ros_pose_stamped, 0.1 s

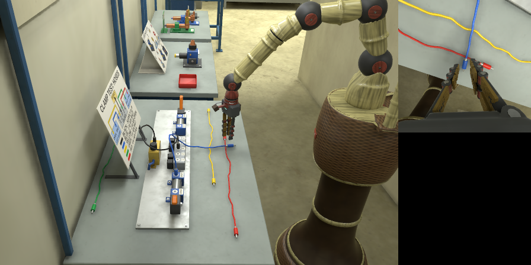R 610 31 933, -1 -2 -100, 59 -81 1, 27. Base. Camera 520 1502 1880, 13 -83 -54, -98 -18 3
pose: {position: {x: 0.6100, y: 0.0314, z: 0.9332}, orientation: {x: 0.951, y: 0.308, z: -0.008, w: 0.007}}
gripper: {position: 0.0274}
base: {forward: 0.0000, left: 0.0000, turn_left: 0.000}

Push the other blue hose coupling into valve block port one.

pose: {position: {x: 0.6078, y: 0.0283, z: 0.9092}, orientation: {x: 0.976, y: 0.215, z: -0.028, w: 0.003}}
